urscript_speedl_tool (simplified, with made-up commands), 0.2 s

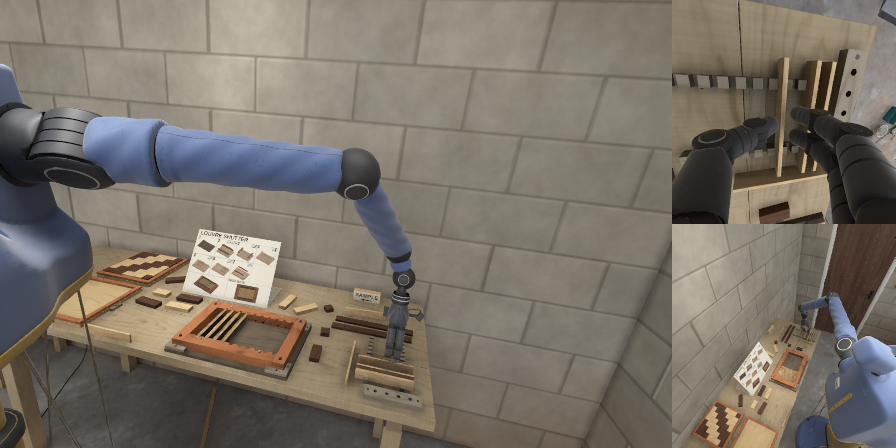R 258 717 885, -5 97 -23, -20 -24 -95, 13, tips 0 -18 176, 15 17 178, -15 17 178. Base. Camera 790, 3 29 96, 100 -9 0

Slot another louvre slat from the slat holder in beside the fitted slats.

speedl(in_tool([-0.006, -0.006, 0.057, -0.02, 0.00, 0.00]), a=5)
rq_move(234)
set_thumb([0.000, 0.000, 0.000])
set_index([0.000, 0.000, 0.000])
set_middle([0.000, 0.000, 0.000])
set_base([0.000, 0.000, 0.00])
